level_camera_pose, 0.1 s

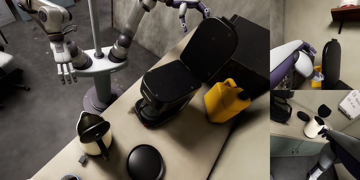R -264 652 523, 0 100 0, 34 0 -94, 106, tips 17 -41 116, 32 144 114, 6 145 115, -21 146 111. L 320 408 629, 39 56 -73, -90 42 -16, 83, tips 17 -2 137, 27 -101 138, 5 -101 138, -16 -102 134. Camera 883, 9 84 54, 99 -11 0
R434663381500600500534500406106t500500500i500500500m500500500r500500500 L580602407539556427410542484083t500500500i500500500m500500500r500500500

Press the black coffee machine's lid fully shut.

Rt499500500i500500501r500499500 L580602407539556427410542484084t500502500i500499500m500499500r500499500
